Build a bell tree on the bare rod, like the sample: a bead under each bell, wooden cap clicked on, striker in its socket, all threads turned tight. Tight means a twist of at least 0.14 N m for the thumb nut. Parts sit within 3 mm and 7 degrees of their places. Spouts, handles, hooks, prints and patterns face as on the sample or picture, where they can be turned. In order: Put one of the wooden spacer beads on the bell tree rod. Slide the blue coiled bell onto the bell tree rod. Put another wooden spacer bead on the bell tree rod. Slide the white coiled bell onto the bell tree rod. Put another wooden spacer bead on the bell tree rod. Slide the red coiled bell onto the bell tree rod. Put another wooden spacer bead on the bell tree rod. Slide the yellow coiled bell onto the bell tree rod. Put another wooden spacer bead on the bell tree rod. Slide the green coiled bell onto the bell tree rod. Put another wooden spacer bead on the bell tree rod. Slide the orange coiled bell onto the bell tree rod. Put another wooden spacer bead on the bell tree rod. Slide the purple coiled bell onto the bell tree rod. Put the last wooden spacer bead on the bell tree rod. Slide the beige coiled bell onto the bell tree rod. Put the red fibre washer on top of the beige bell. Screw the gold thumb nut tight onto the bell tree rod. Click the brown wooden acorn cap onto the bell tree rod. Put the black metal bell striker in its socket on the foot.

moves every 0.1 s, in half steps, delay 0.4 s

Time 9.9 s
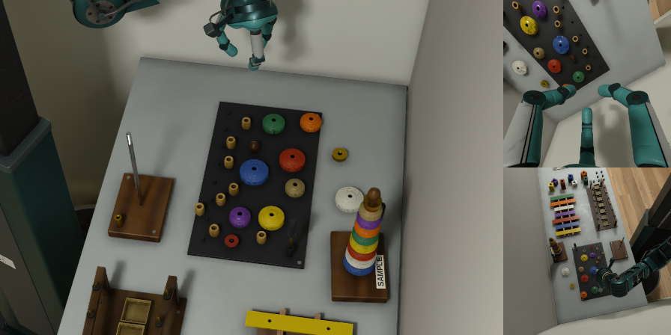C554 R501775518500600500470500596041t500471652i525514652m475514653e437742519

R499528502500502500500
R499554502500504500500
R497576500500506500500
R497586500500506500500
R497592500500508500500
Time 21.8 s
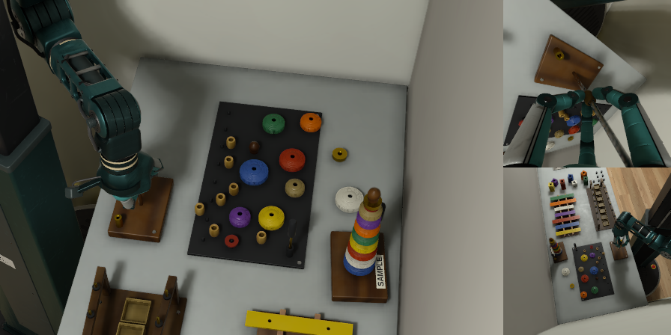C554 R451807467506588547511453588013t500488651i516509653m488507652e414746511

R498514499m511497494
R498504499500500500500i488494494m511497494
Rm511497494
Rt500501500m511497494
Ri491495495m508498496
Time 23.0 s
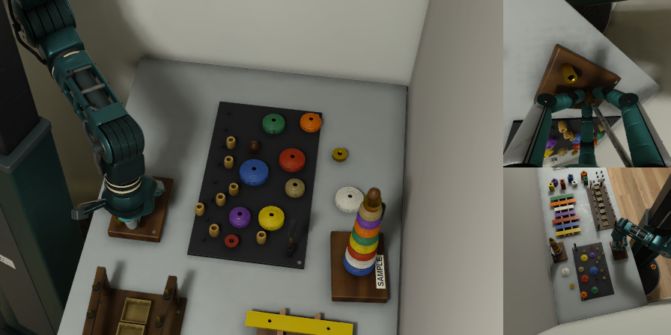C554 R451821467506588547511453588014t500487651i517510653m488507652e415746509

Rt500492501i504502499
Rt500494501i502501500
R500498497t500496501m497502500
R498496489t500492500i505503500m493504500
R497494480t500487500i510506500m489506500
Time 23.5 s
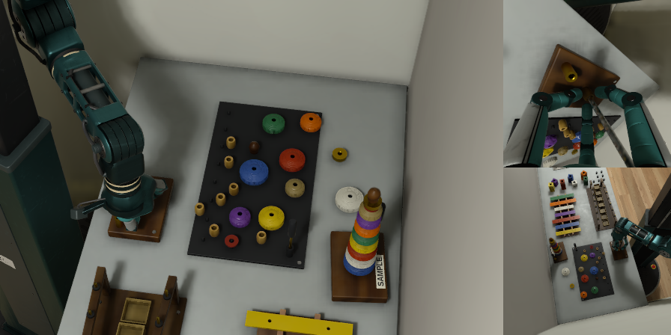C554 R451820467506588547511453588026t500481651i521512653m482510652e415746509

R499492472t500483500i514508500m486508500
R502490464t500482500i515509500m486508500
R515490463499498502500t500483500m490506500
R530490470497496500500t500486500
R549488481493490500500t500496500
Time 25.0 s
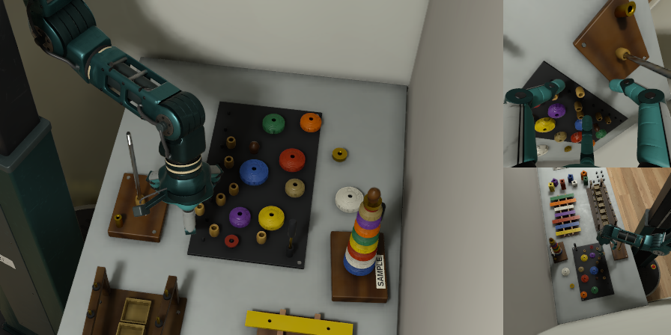C554 R475814464495596529485471594078t500452652i541524652m459524653e423745504

R560510560484472491500
R562514553486474489500
R558516546489478492500
R545514530492486494500
R528510516495492496500
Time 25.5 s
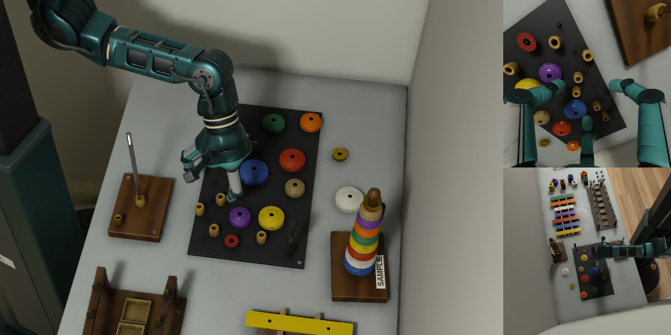C554 R490815479495599510458488590078t500452652i541524652m459524653e424745509

R514504505
hold
hold
hold
hold
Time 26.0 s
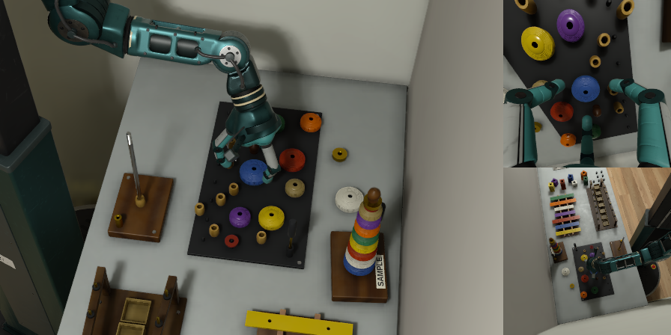C554 R504818489499600500443500582078t500452652i541524652m459524653e430744510

R498516499t500502500i498499500m502499500
R497530500t500505500i496498500m504497500
R498534499
R500530500t500505500i496498500m504497500
R500520500t500504500i496498500m504497500
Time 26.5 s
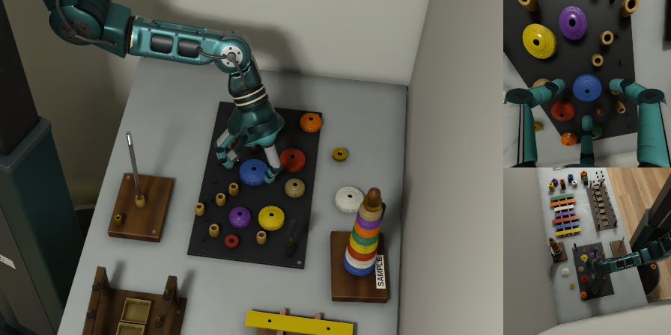C554 R504818489500600500443500582078t500452652i541524652m459524653e430744510

Rt500504500i496498500m505497500
R500500500t500504500i496498500m505497500
Rt500504500i496497500m505497500
Rt500504500i496497500m505497500
Rt500504500i496497500m505497500
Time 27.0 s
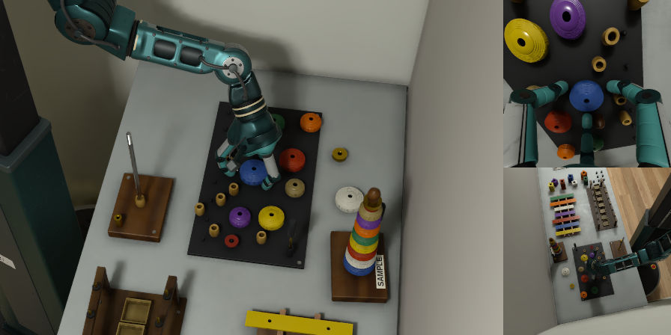C554 R504826489500600500443500582067t500459652i537521652m464521653e433744510

Rt500504500i496498500m505497500
Rt500499500i496498500m501500500
Rt500502500i497498499m504498499
Rt500505499i493496498m508495497
Rt500509498i491495497m511493496
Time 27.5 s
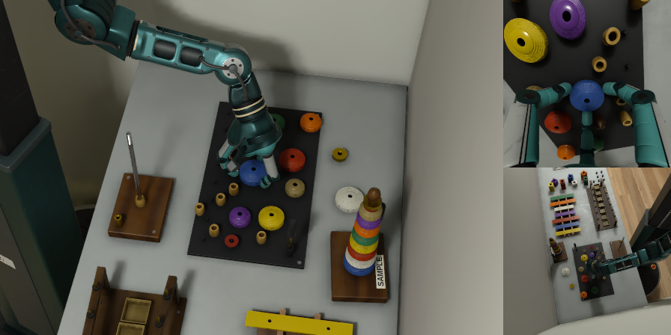C554 R504826489500600500443500582053t500464652i531518652m471517653e433744510

hold
Ri491495497
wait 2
R500486500
R498470499
R492444497500506500500
R482424494500512500500
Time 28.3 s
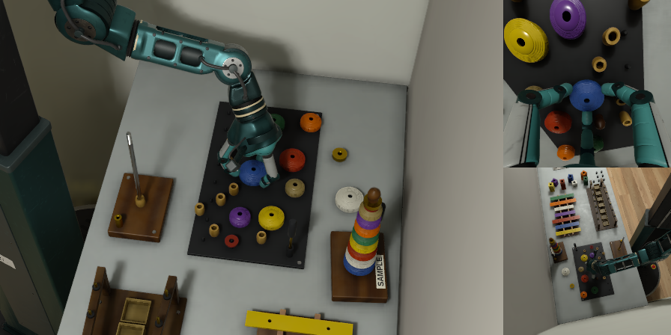C554 R504826489500600500443500582050t500466652i529517652m473516653e433744510

R468414489500518500500
R453414486500522500500
R446416482502526501500
R441420479502530501500
R441422476499532502500
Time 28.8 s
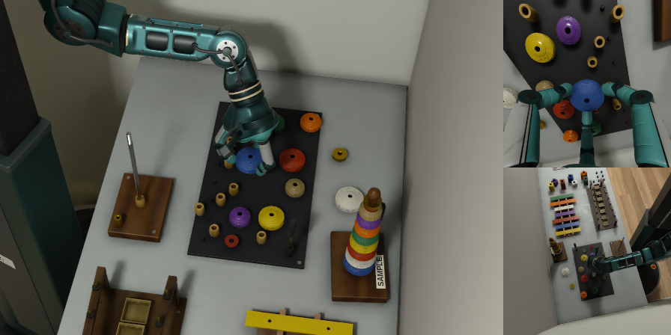C554 R501812488500600500448500585050t500466652i529517652m473516653e428745510

R442422474499532502500
R443422476500532503500
R442422474500532503500
R436428473500532503500
R431434469499530502500
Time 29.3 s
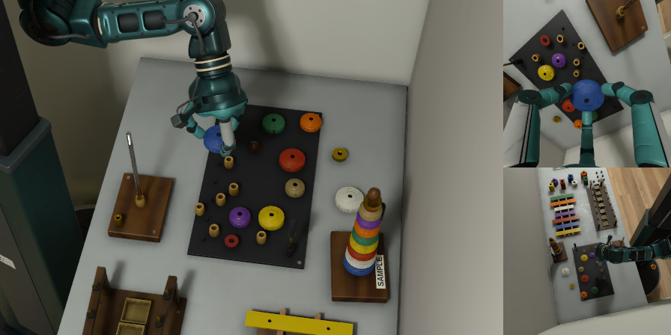C554 R487790483501600500471500596050t500466652i529517652m473516653e418746511

R424444469500528500500
R418458467500526500500
R419476468500520503500
R429488472500514503500
R449496482
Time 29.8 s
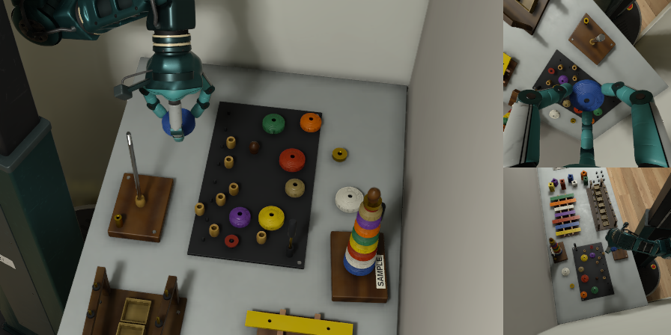C554 R470771476501600500499500600050t500466652i529517652m473516653e415746511

R468500489499502502500
R486502495
hold
R500500500499500502500i491494497m509493496
Ri491494497m509493496
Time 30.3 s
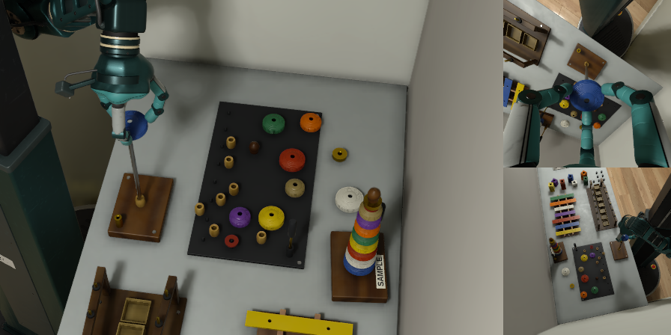C554 R452766469501600501512499599050t500466652i529517652m473516653e408746515

Ri492494497m509493497
R500502500i492494497m509493497
R503508500i492494497m509493497
R504516501i492494498m509493497
R503522500m509493497
R500524500i492494498m509493497
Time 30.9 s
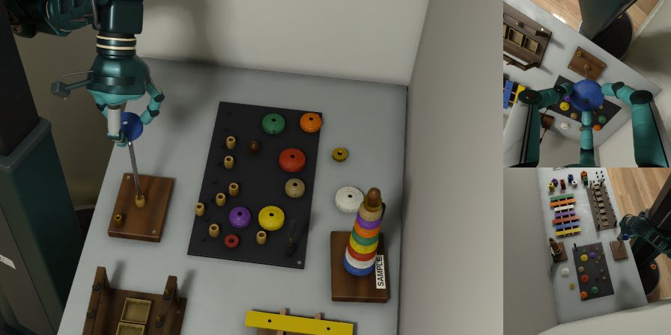C554 R451766469500600500512500599050t500466652i529517652m473516652e407746516

R500524500i492494497m509493497
R500522500i492494497m509493497
R500522500i492494497m509493497
R500526500503500500500i492494497m509493497
R500534497515500496500i492494497m509493497
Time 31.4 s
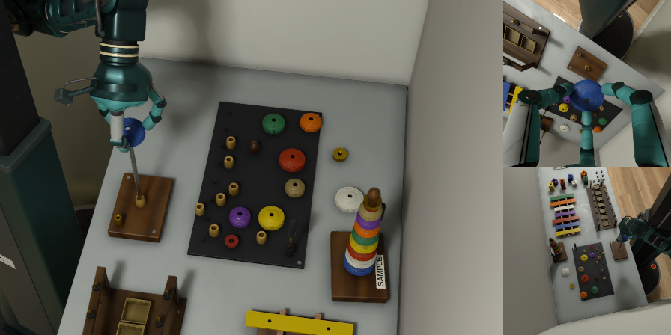C554 R451770469500600500512500599050t500466652i529517652m473516652e405745517

R500542497528500496500i492494497m509493497
R501542496535500496500i492494497m509493497
R499540494538500496500i492494497m509493497
R499540494538500496500i492494497m509493497
R499544494535500496500i492494498m509493497
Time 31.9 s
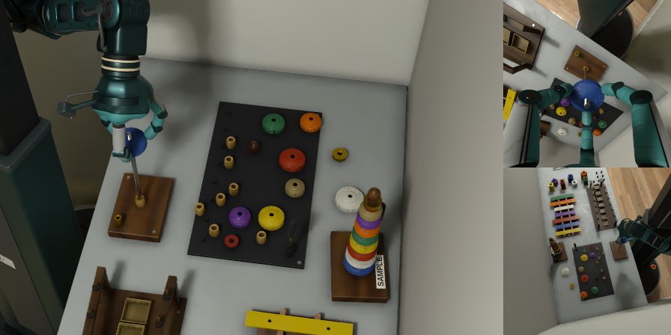C554 R451778469500600505512495599050t500466652i529517652m472516652e404745519

R500556497528500496500i492494497m509493496
R500572497520500497500t500507498i491494497m509493497
R498588499511500498500i491493497m509493497
R500596500i490493497m509493497
R499590502t500505499i490493497m509493497
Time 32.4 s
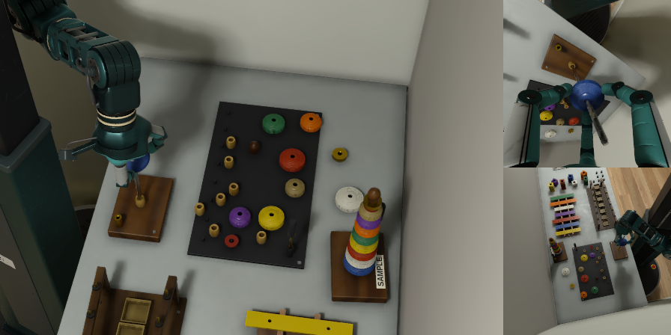C554 R451789469504592538511462592050t500466652i529517652m472516653e412746514

R499578502i491494497m510492496
R499558502i490494497m510492496
R499538502m510493496
R499522502m510493497
hold
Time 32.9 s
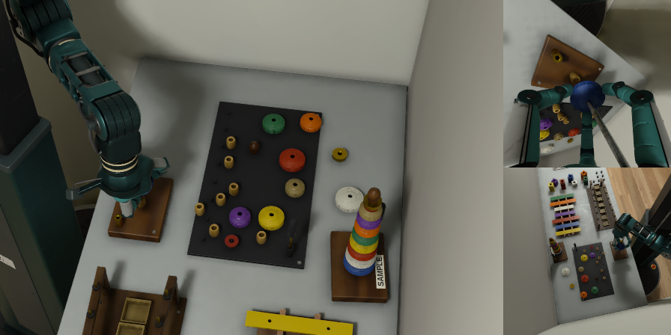C554 R451809468506588547510452587050t500467651i530517652m472516653e413746511

hold
hold
R500508500t500503500i495497499m505496499
Rt500501500i499500500m501500500
R500506497t500499500i501500500m499500500
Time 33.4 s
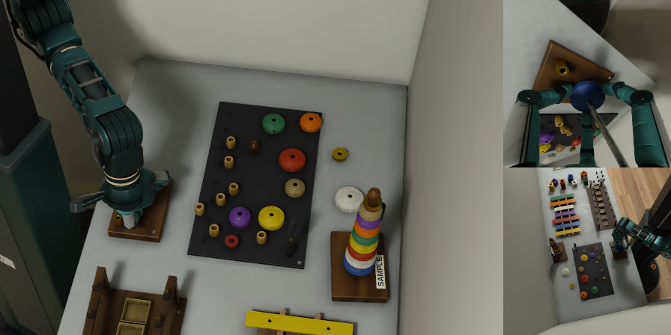C554 R451817468506588547511453587050t500467651i530517652m472516653e414746511

R499498492t500498500i501501500m499501500
R498486489t500497500i502501500m498501500
R498478489t500497500i502501500
R499484494t500495500i504502500m494504499
Rt500495501m495503499
hold
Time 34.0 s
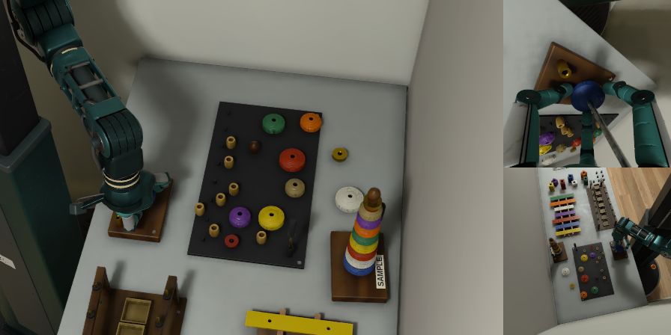C554 R451817467506588547511453587054t500466651i532518653m469518653e414746510

hold
Rt500499500
hold
R498500499t500503500i497498500m502499500
R498498489t500509500i492496500m507496500
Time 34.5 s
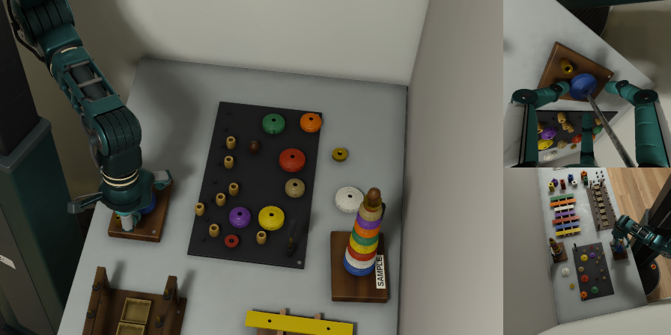C554 R451815466506588547511453588065t500459652i535520653m464521652e414746510

R497494478t500512500i490494500m510494500
R498488466t500505500i495497500m510494500
R501486458t500505500i495497500m504498500
R512486459497500500500t500501500i498499500
R527488467494500501500t500509498i489494496m508495497
R548488478489498502500t500501500i499499500m502499500
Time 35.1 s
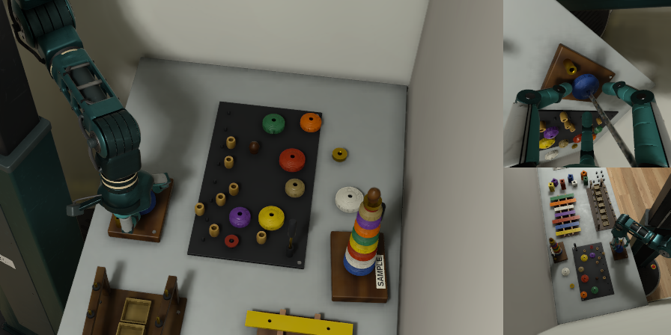C554 R451814464506588547511453588052t500467652i529517653m469518652e415746508

R566490491483496503500t500506498i492495497m508495497
R580494509476494502500t500497501i504502502m497502502
R588500525472494501500
R588508542469494502500m496502502
R584514555469494502500
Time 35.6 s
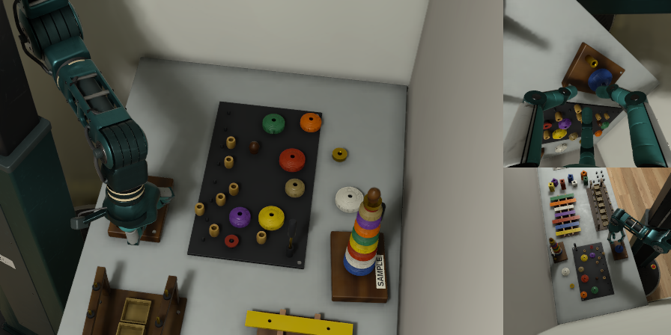C554 R456811455505590543510457589034t500474651i521512651m478513651e420745501

R576520566470494500500
R571522569471494499500
R561524565477494501500
R550522557483496500500
R535516541
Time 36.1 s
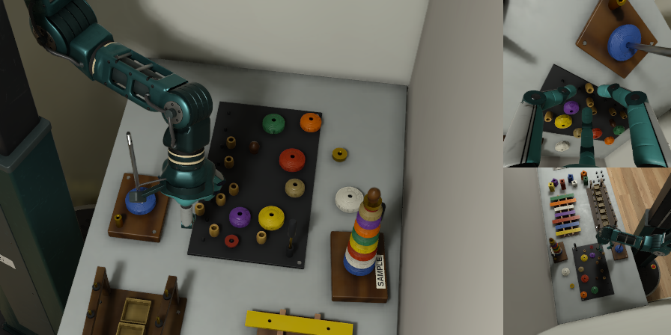C554 R476811460501598522507478597039t500472652i524514653m476514653e424745504

R519510524
R510504510
hold
hold
hold
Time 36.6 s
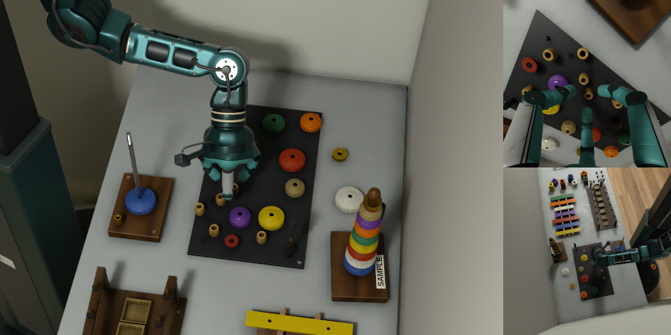C554 R493818477500600500502500600040t500472652i524514653m476514653e431744508

R500514500t500505500i495497500m505497500
R500530500
R500534500t500505500i495497500
R500528500t500505500i495497500m505497500
R500518500t500505500i495497500m505497500
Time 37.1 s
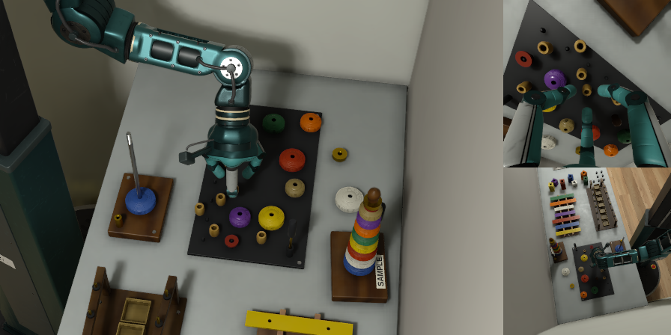C554 R494818478500600500502500600040t500472652i524514653m476514653e432744508

R500508500t500505500i495497500m505497500
Rt500505500i495497500m505497500
R500500500t500505500i495497500m505497500
Rt500505500i495497499m505497499
Rt500501499i497498498m503498498
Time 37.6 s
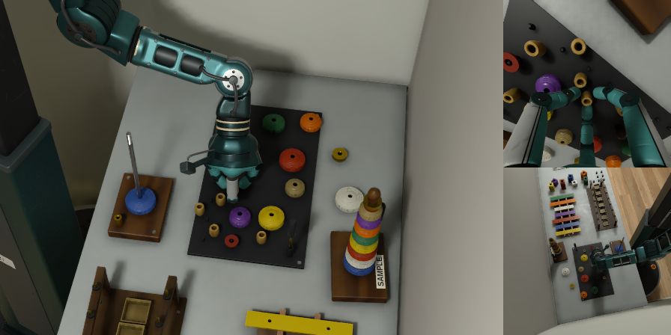C554 R494825478500600500502500600022t500480652i517510653m483510653e434743508

Rt500504498i493496496m507496496
Rt500507496i489494494m510494494
Rt500508496
hold
R500498500
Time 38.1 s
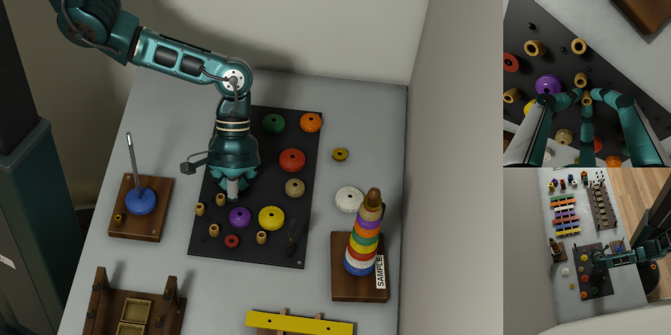C554 R494825478500600500502500600015t500484653i513508653m487508653e435743508

R500486500
R498468499i491494495
R491442496
R485420494500502500500
R476408489500504500500
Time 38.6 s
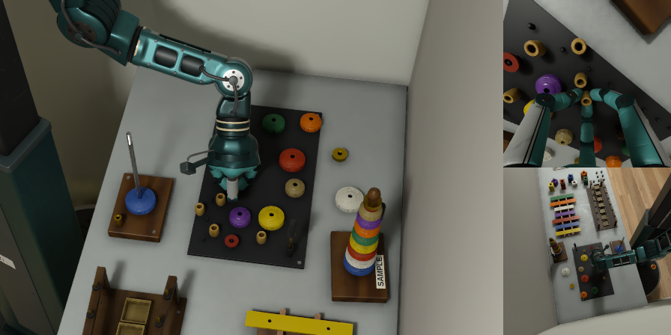C554 R494825478500600500502500600013t500484652i512507653m488507652e435743508

R469404487500504500500
R462404487499504502500
R458406486499504502500
R452408487502506501500
R448410486502506501500
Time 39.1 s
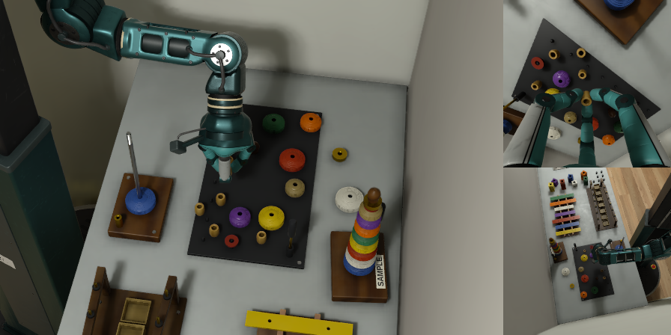C554 R490806476501600500504500600013t500484652i512507653m488507652e427745509

R439416485500506503500
R431424486499506502500
R423432486
R416444485500504503500
R417462488500504503500
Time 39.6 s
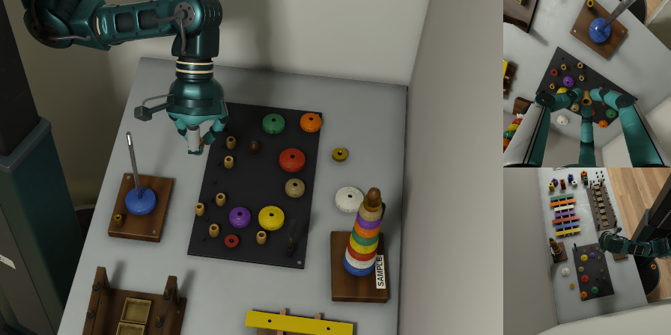C554 R478782473501600500508500600013t500484652i512507653m488507652e420746510

R426478490
R446490492
R466496495
R484500498i491494495m508494496
Ri491494495m508494496
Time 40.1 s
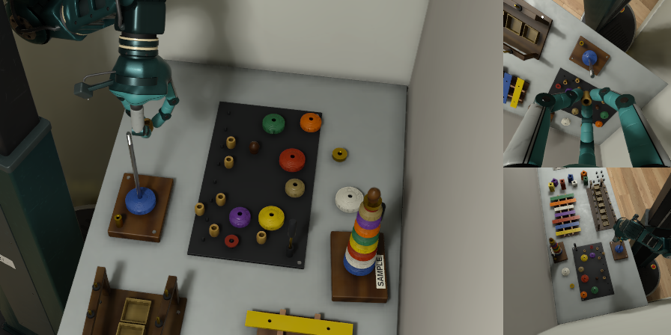C554 R457767469500600500512500599013t500484652i512507653m488507652e412746513

Ri491493495m508494496
Ri491493495m508494496
Ri491493495m508494495
R502504501i491493495m508494495
R502510501i491493495m508494495
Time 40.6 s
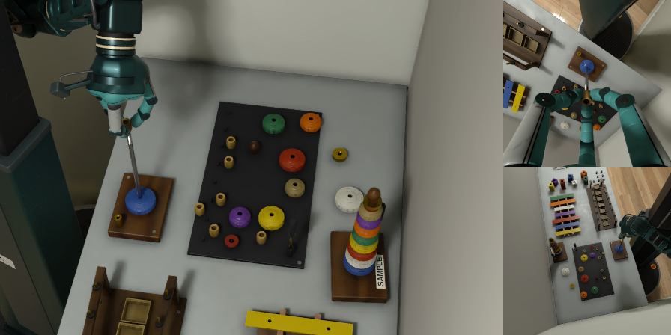C554 R451766469500600500512500599013t500484652i512507653m488507652e407746516

R502516501i491493495m508494496
R500520500i491493495m508494496
R500526500i491493495m508494496
R500530500501502498500i492493495m508493496
R500540497512500497500i492493495m508493496
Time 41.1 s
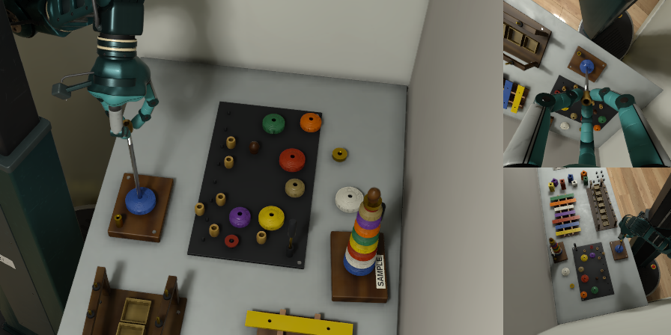C554 R451768469500600500512500599013t500484652i512507653m488507652e407746516

R499550494524500498500i492493495m508493495
R500552493532500497500i492493495m508493495
R500548493535500496500i491493495m508493495
R499544492536500495500i491493495m508493495
R499546492536500495500i491493494m508493495
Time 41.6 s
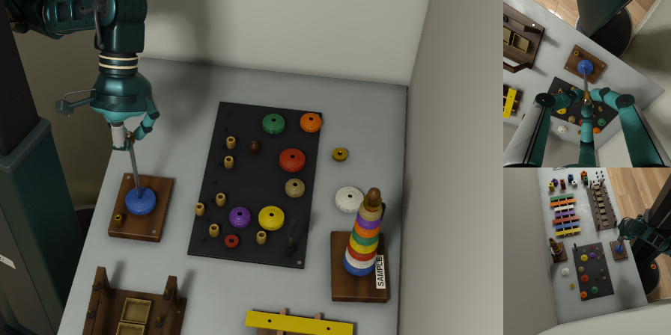C554 R451776469501600506512494599013t500484652i512507653m488507653e404745518

R499554492532500497500i491492494m508493494
R499564494525500496500i490492494m509493495
R498576496514500498500t500505498i490492494m509493494
R498584499i489492494m509493495
R500580500t500504499i489492494m510493495
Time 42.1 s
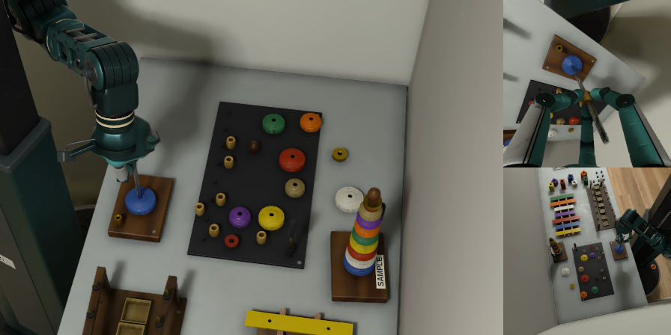C554 R451789468505592539511461591013t500486651i513508653m487507653e411746514

R497570500i489492493m510493494
R497550500i489492493m510493494
R497530500i488492493m510493494
R500514500
hold
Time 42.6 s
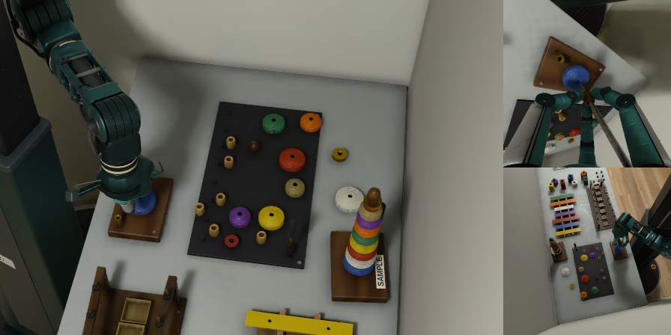C554 R451809467506588547511453587013t500486651i514508654m487507653e414746511

R497502500
hold
Rt500502499i491494495m508496496
Rt500501500i497498499m503498499
R498502499t500499500i501500500m499500500
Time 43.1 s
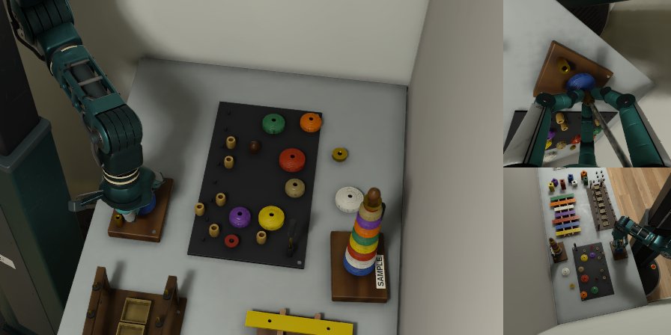C554 R451815467506588546511453588013t500486651i514508653m487507653e414746511

R498498499t500499500i501501500m499501500
R498494499t500498500i502501499m499501499
R500494497t500497500i502501499m499501499
R501496498t500493500i506503499m495503499
Rt500491501i507504500m492505500
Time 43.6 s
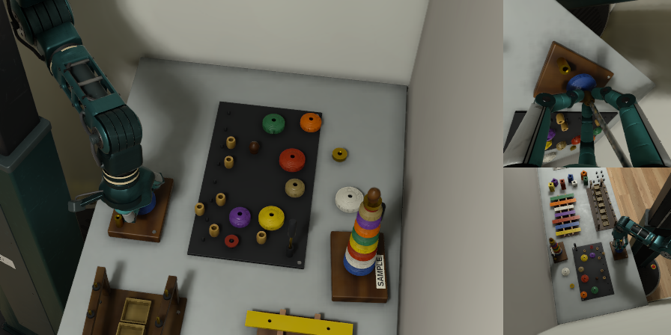C554 R451816467506588546511453588016t500486651i515509654m486508653e414746511

Ri505503500m494504500
Rt500496501
R500500497t500497501i502501500m498501500
R498496489t500492501i506504500m494504500
R496492475t500487501i511506500m489506500
